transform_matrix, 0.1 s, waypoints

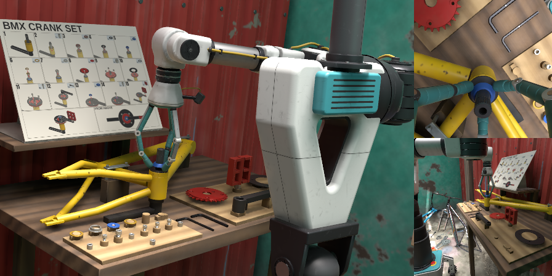R 549 -38 125, 0 0 -100, -53 85 0, 30, tips 0 -21 200, 19 11 200, -19 11 200. Base. Camera -675 800 531, 76 -61 -22, -60 -79 11
matrix: -0.847 -0.532 0.004 0.549 -0.532 0.847 0.005 -0.038 -0.006 0.002 -1.000 0.125; gripper: 0.030; thumb: 0.000 -0.021 0.200; index: 0.019 0.011 0.200; middle: -0.019 0.011 0.200
base: 0.000 0.000 0.000

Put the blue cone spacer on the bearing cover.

matrix: -0.842 -0.539 -0.004 0.549 -0.539 0.842 -0.006 -0.038 0.006 -0.003 -1.000 0.126; gripper: 0.032; thumb: 0.000 -0.023 0.200; index: 0.020 0.011 0.200; middle: -0.020 0.011 0.200
